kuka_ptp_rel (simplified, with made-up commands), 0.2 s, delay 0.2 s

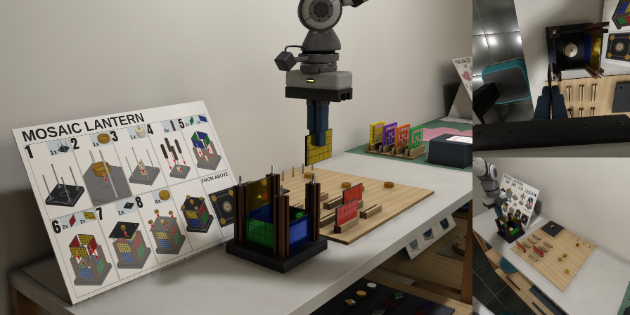R joints -30 24 99 0 57 128, 518 262 222, 0 -1 -100, 99 -14 0, 3. Torso joints 544. Camera 119 1107 423, 55 -80 -24, -83 -56 -2

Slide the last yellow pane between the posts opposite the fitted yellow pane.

PTP_REL {A1 -0.61, A2 1.60, A3 -0.98, A4 -0.01, A5 -0.62, A6 0.62}
GRIP(0.0)
